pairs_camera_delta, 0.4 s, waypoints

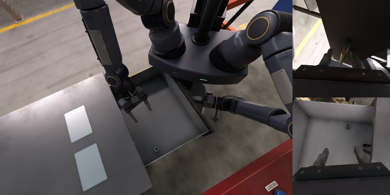R -18 76 619, 39 71 59, -77 60 -20, 73. L 248 7 769, -91 -16 38, -33 -26 -91, 50. Camera 761, -7 -41 -91

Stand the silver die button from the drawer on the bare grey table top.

R: position x=+26 y=+42 z=+3 rotation rx=+0.7 ry=+3.0 rz=+6.8 grip=+1 | L: position x=+10 y=+2 z=-2 rotation rx=+0.1 ry=+0.0 rz=+0.0
